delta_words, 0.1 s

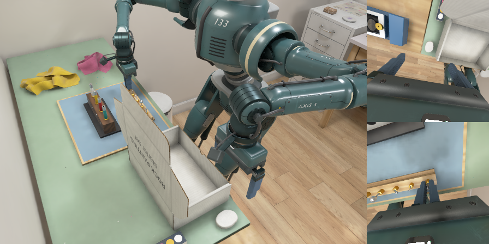R -222 744 1050, 0 100 0, -49 0 87, 8. L 128 552 431, 0 100 0, -52 0 85, 110. Base. Camera 801, 1 67 74, 100 -2 0

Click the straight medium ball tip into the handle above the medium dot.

R up 3 tipaway 0 close 8 B500500500
